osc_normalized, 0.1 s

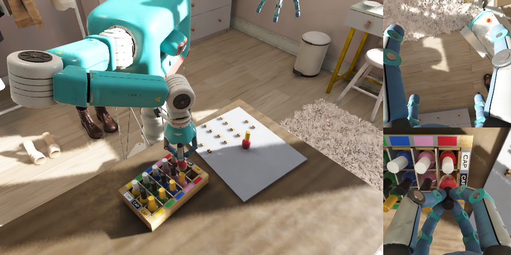R 314 -434 106, 0 0 -100, 94 33 0, 10, tips 0 -11 123, 13 0 123, 0 13 123, -11 0 123. L 476 194 302, 0 0 -100, 0 -100 0, 126, tips 0 73 123, 73 0 123, 0 -73 123, -73 0 123. Base. Camera 518 -907 692, -25 69 -68, 94 33 -1

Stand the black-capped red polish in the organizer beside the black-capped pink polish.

[0.000, 0.000, -0.042, -0.003, 0.003, 0.000, 1.00, 0.000, 0.000, 0.000, 0.000, 0.000, 0.000, 0.000, 0.000, 0.000, 0.000, 0.000, 0.000, 0.000, 0.000, 0.000, 0.000, 0.000, 0.000, -1.00, 0.000, 0.000, 0.000, 0.000, 0.000, 0.000, 0.000, 0.000, 0.000, 0.000, 0.000, 0.000, 0.000, 0.000, 0.000]
